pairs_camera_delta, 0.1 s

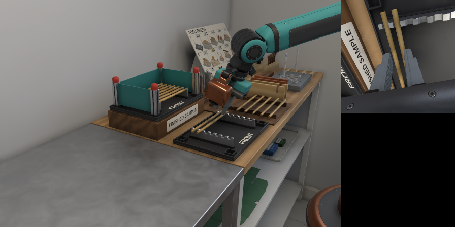R 165 -18 1053, -28 81 52, 78 50 -36, 20. Base. Camera 439, -1 -93 -36

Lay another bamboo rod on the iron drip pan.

position x=+38 y=-21 z=+52 rotation rx=-3.4 ry=+1.9 rz=-4.7 | base forward=+0 left=+0 turn_left=+0.0
